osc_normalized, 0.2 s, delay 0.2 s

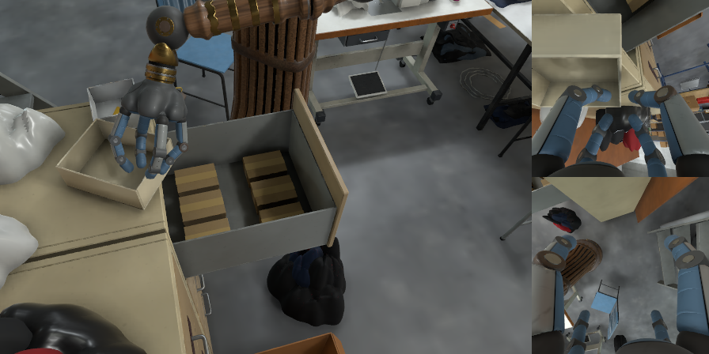R 535 -455 1662, 7 4 -100, -28 -96 -6, 195, tips 0 -110 179, 109 0 179, 0 109 179, -109 0 179. L 927 260 1417, 63 12 -77, -67 59 -45, 49, tips 0 34 179, 36 0 179, 0 -35 179, -36 0 179. Camera 1273 740 2091, -53 -29 -80, -50 87 2

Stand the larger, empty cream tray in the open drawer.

[0.001, 0.001, 0.000, 0.000, 0.000, 0.000, -1.00, 0.000, 0.000, 0.000, 0.000, 0.000, 0.000, 0.000, 0.000, 0.000, 0.000, 0.000, 0.000, 0.009, 0.000, -0.070, 0.000, 0.000, 0.000, 0.67, 0.000, -0.024, 0.000, -0.014, 0.000, 0.000, 0.000, 0.017, 0.000, 0.014, 0.000, 0.000]
